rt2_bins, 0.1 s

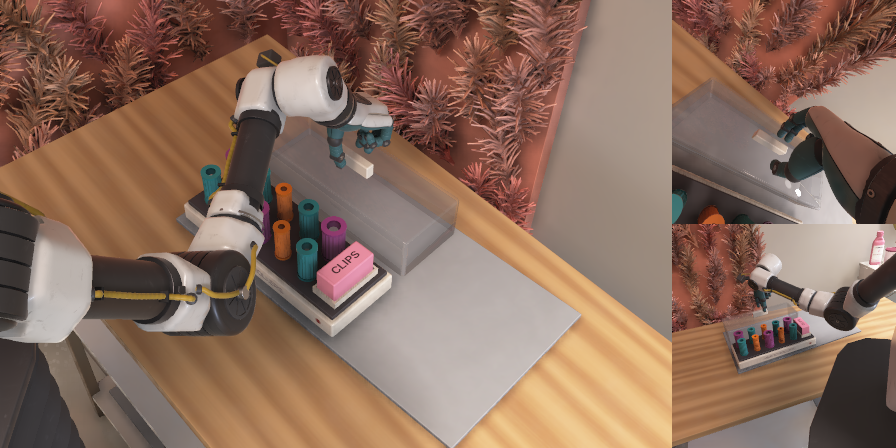R 554 -472 955, -1 1 -100, 75 -66 -2, 36, tips 15 21 125, 24 72 125, 6 72 125, -10 41 66, -22 39 59. Base. Camera -393 -491 1875, 66 3 -75, 5 -100 1

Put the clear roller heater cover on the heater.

0 131 128 126 128 128 128 175 129 131 127 127 127 128 128 127 127 128 128 128 128 128 128 128 128 128
